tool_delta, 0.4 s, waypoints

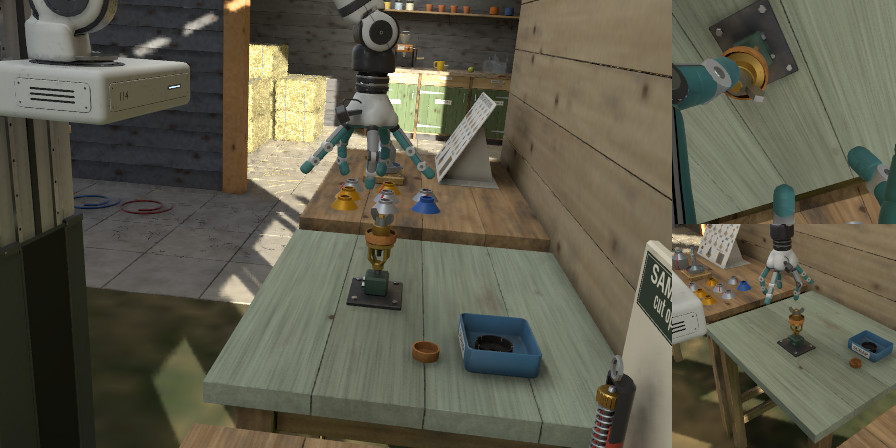R 71 256 1147, 0 100 0, -7 0 100, 100, tips 0 -58 147, 113 -37 129, 34 47 147, -34 47 147, -111 -36 131. Base. Camera 483, 2 30 95, 100 -6 0

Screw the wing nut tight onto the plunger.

R486469461500500500506t500497500i500500500m502503500r499503500l497499497
